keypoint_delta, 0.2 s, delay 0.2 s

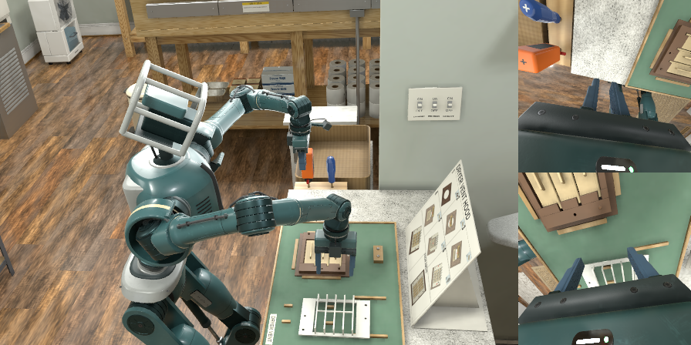R 102 1180 1340, -5 100 -3, 99 5 -14, 79. L 43 1093 1771, 0 100 -1, -13 -1 -99, 20. Base. Camera 1267, -5 53 85, 100 9 0

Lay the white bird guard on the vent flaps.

R483503403479504507537497499 L500500500500500500500500500 B500500500
